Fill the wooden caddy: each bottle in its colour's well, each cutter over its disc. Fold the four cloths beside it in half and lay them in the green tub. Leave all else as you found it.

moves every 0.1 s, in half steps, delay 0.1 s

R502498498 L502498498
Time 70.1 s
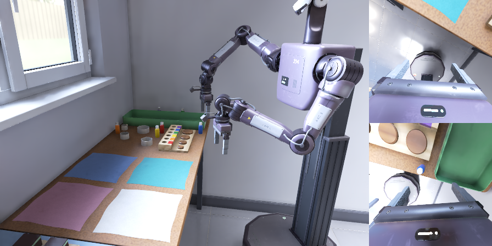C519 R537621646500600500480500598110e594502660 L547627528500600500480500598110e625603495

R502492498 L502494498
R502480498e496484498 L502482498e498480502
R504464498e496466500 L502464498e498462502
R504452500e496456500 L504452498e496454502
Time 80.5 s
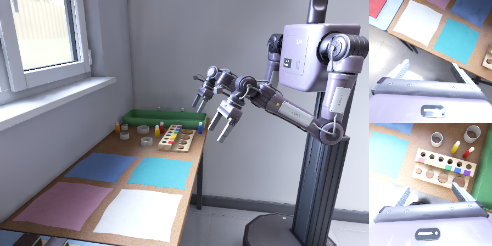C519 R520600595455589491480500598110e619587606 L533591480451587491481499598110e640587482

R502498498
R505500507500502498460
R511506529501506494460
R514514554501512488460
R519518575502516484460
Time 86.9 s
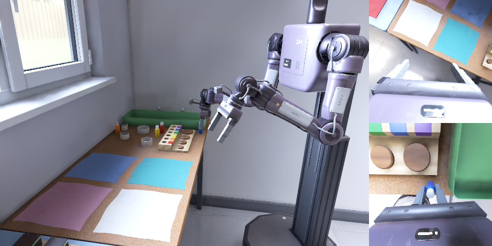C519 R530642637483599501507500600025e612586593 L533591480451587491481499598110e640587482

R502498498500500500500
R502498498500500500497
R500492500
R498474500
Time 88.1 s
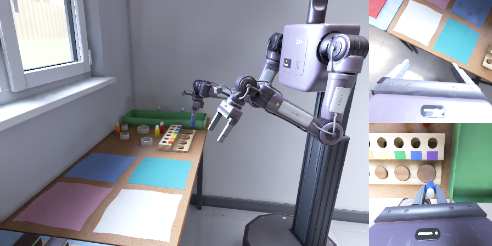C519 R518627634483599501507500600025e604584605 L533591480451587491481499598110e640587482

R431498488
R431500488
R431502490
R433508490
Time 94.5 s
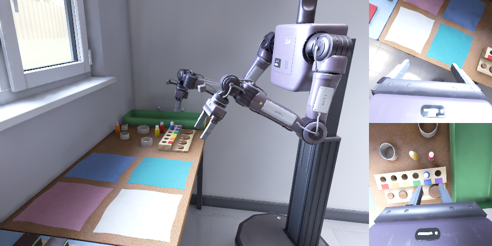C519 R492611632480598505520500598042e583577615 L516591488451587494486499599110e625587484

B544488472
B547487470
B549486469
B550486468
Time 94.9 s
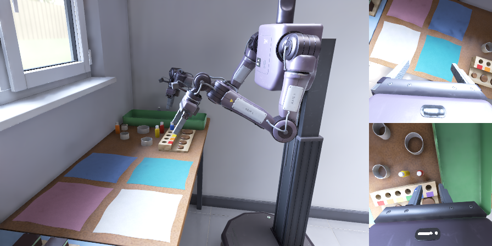C519 R479611648480598506529500596042e569578623 L491591502450587498495499600110e600587488

B549486468
B548486468
B546487470
B543488473
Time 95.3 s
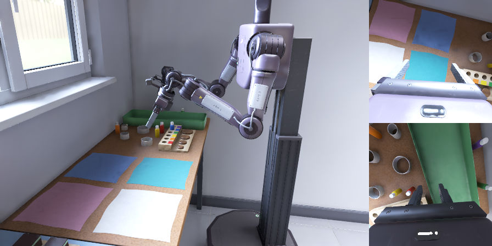C519 R467611667481598508538500592042e555578633 L464591521450587503505499600110e572587496

B539489475
B534491478
B529493481
B522494486
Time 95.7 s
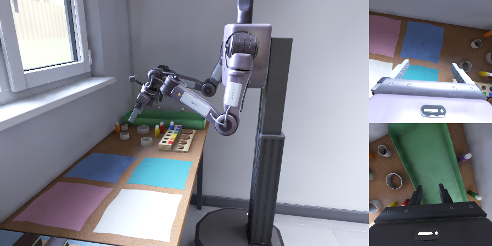C519 R459611683482598509545500589042e544578643 L446591537451587506512500599110e550587504

B515496490
B508498495
hold
hold
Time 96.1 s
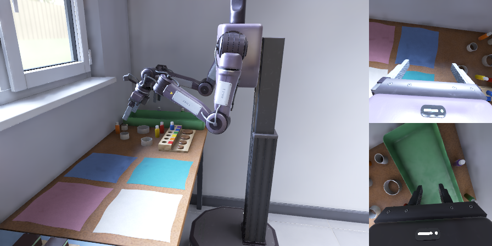C519 R457611688482598510547500588042e540578647 L440591543451587508515500599110e541587508

hold
hold
hold
hold
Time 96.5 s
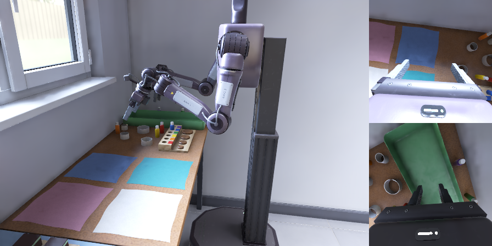C519 R457611687482598510547500588042e539578647 L440591543451587508515499599110e541587508

hold
hold
hold
hold
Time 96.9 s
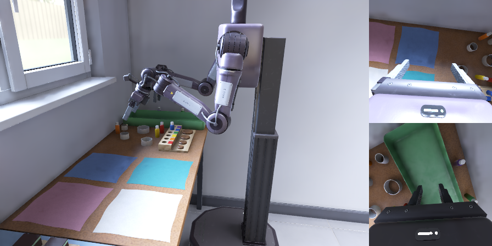C519 R457611688482598510547500588042e539578647 L440591543451587508515499599110e541587508

R502502498 L502502498
R500514498e494514497 L500514498e496516504
R502530498e494532499 L502532498e496534504
R502542498e494542497 L502544498e498542502
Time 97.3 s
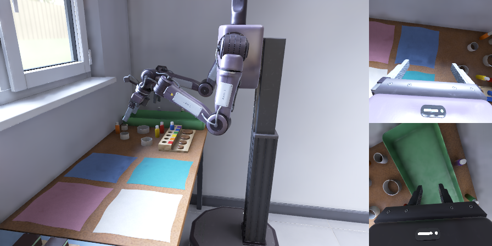C519 R457614688482598510547500588042e539579646 L440594543451587508515499599110e541588508

R502546500e495542491 L502548498e500542500
R502546498e495540491 L502546498e500540500
R502536496e494538499 L502538498e496540504
R500520498e497532510 L502522498e489536505
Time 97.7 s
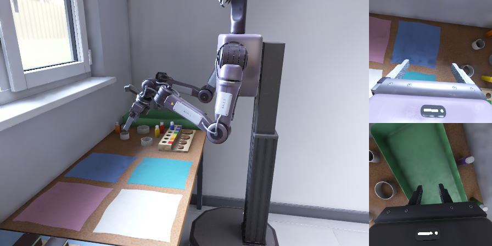C519 R457624688482598510547500588042e539588645 L440604543451587508515499599110e542597508

Re497514508
hold
hold
R504500496
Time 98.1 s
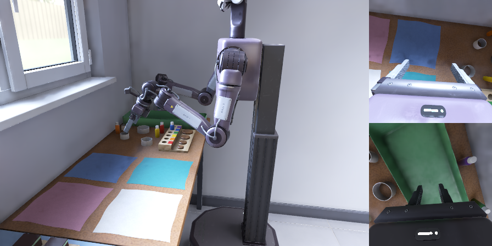C519 R457626688482598510547500588042e539593647 L440606543451587508515499599110e541602508

hold
R500498502502502502504
R495498511503508508500
R491498523506514515500
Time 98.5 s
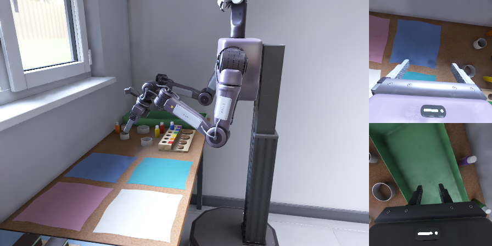C519 R457626688482598510548500588042e539593646 L440606543451587508515499599110e541602508

R486496531508518519500
R486496535510520519500
R488498533510522519500
R492498529506526515500
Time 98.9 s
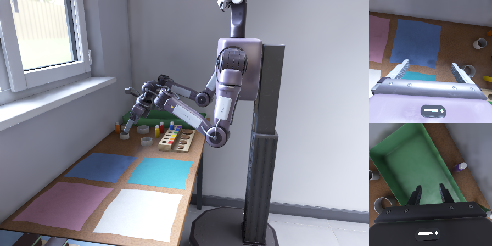C519 R454626696470593520560503580046e536593637 L440606543451587508515499599110e541602508

R499496522501528510500
R504498517497530506500
R504498517495532505500
R504498517495532505500
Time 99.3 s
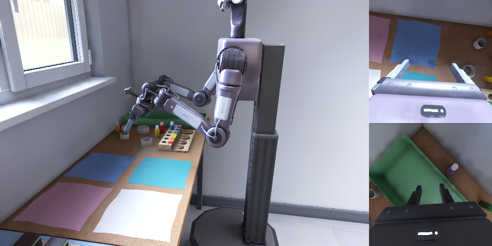C519 R453626701468591526576508565046e532592632 L440606543451587508515499599110e541602508

R502498514496530504500
R504498517496530504500e474482501
R504496517495530505500
R504496515495530505500
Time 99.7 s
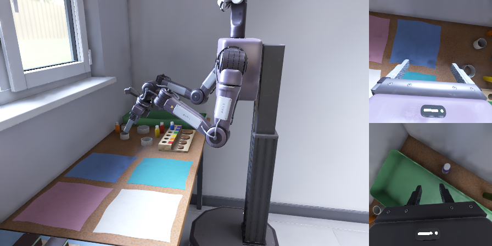C519 R453626704472591530587512547046e527589633 L440606543451587508515499599110e541602508

R504498515496532504500
R506498519496532502500
R507500523496530498500
R509500527499528492500
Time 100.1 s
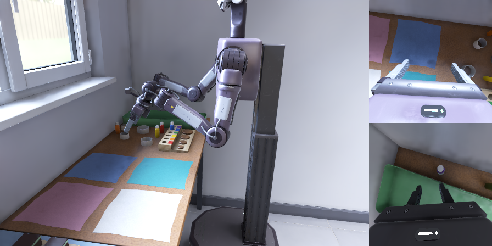C519 R454626709478592533596516522046e523586634 L440606543451587508515499599110e541602508

R511500529499528488500
R513500530498528486500
R513502530498528486500
R513500526497524488500
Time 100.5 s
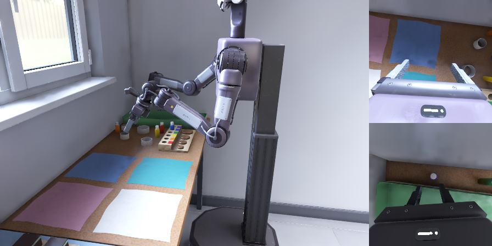C519 R456627716494594535600506500046e516578641 L440606543451587508515499599110e541602508

R510498517499518490500
R507496511501512494500
R506498503
hold
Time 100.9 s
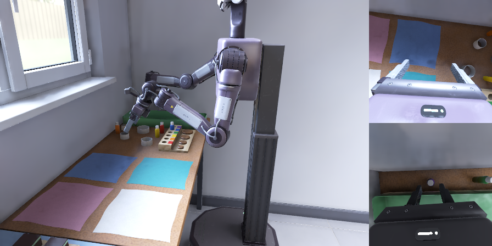C519 R457627720504594534599500488046e511570647 L440606543451587508515499599110e541602508

R502496496500500500500
hold
hold
hold
hold
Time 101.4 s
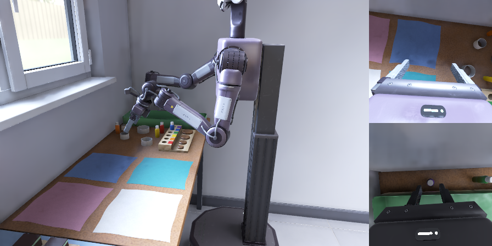C519 R457627720505594534599500487046e511569647 L440606543451587508515499599110e541602508

R504498496
hold
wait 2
R504506504
R505516513
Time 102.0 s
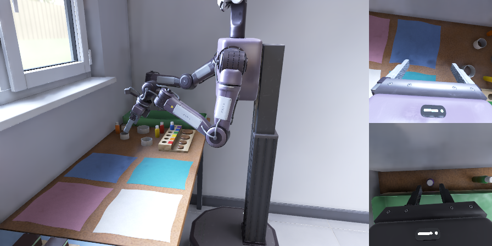C519 R458627720505594534599500487046e511570647 L440606543451587508515499599110e541602508

R506528517
R506536517
R505542509
R504540500
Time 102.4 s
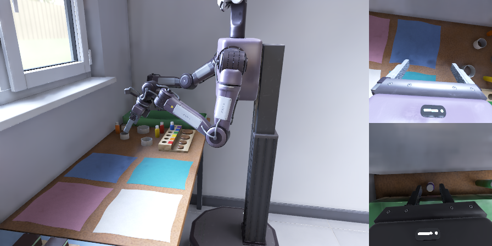C519 R458634723505594534599500487046e512570649 L440606543451587508515499599110e541602508

R502532496
R502522496
R502510496
hold
